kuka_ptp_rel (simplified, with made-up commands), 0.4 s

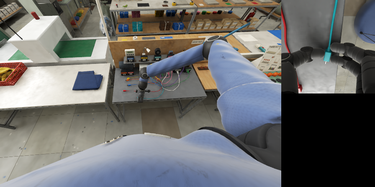R joints 79 25 -118 107 -54 -20 -10, 599 -26 5, 3 12 -99, -100 5 -2, 11, tips 0 -19 158, 15 14 160, -15 16 160. Torso joints 877. Base. Camera 126 -9 878, 52 -3 -85, -6 -100 0

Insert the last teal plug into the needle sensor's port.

GRIP(9.0)
SET_index({index_x 0.0, index_y -5.3, index_z 0.3})
